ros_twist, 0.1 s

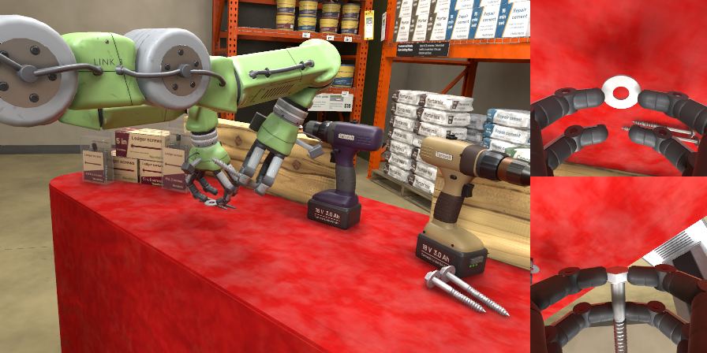R 624 -119 146, -27 33 -90, -71 -70 -5, 13, tips 18 -15 129, 18 14 129, -18 11 129, -18 -10 129. L 711 74 51, 26 1 -97, -26 96 -6, 27, tips 18 23 131, 18 -20 131, -18 -17 130, -18 17 131. Camera 76 -680 382, 70 66 -26, 70 -72 5

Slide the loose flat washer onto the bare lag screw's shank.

right_twist: {linear: {x: 0.007, y: -0.023, z: -0.016}, angular: {x: 0.07, y: -0.12, z: 0.05}}
right_gripper: {position: 0.000}
right_thumb: {thumb_x: 0.000, thumb_y: 0.000, thumb_z: 0.000}
right_index: {index_x: 0.000, index_y: 0.000, index_z: 0.000}
right_middle: {middle_x: 0.000, middle_y: 0.000, middle_z: 0.000}
right_ring: {ring_x: 0.000, ring_y: 0.000, ring_z: 0.000}
left_twist: {linear: {x: -0.124, y: -0.116, z: 0.122}, angular: {x: -0.45, y: -0.46, z: 0.13}}
left_gripper: {position: 0.023}
left_thumb: {thumb_x: 0.000, thumb_y: 0.000, thumb_z: 0.000}
left_index: {index_x: 0.000, index_y: 0.000, index_z: 0.000}
left_middle: {middle_x: 0.000, middle_y: 0.000, middle_z: 0.000}
left_ring: {ring_x: 0.000, ring_y: 0.000, ring_z: 0.000}
